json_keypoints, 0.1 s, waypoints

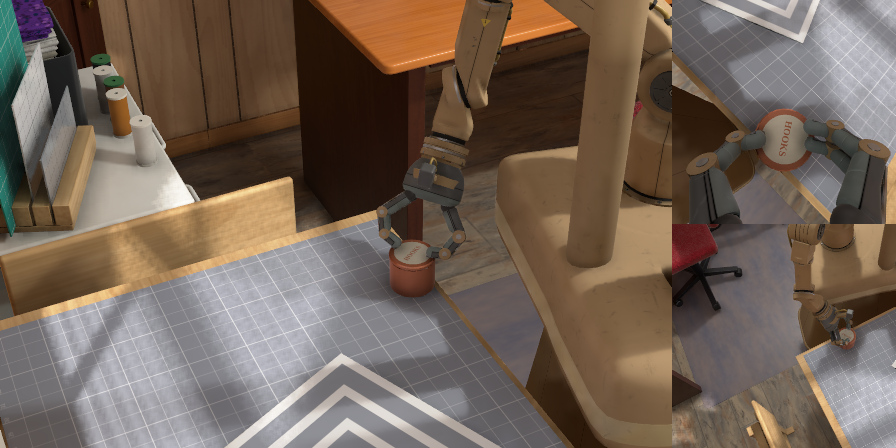R 98 315 54, -48 41 -78, 49 86 16, 34, tips 0 -23 106, 10 24 109, -10 26 108. Camera -994 579 943, 79 -12 -60, -17 -98 -3
{"arm": {"points": [154.6, 265.5, 147.2, 84.4, 292.0, 49.8, 110.6, 338.2, 58.3], "thumb": [0.0, -23.5, 106.3], "index": [9.7, 24.0, 109.1], "middle": [-9.7, 25.6, 108.1]}}

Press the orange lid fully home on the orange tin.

{"arm": {"points": [152.7, 267.3, 140.7, 83.2, 292.9, 42.4, 110.0, 339.7, 50.8], "thumb": [0.0, -24.5, 107.8], "index": [9.7, 23.0, 109.1], "middle": [-9.7, 24.4, 109.2]}}
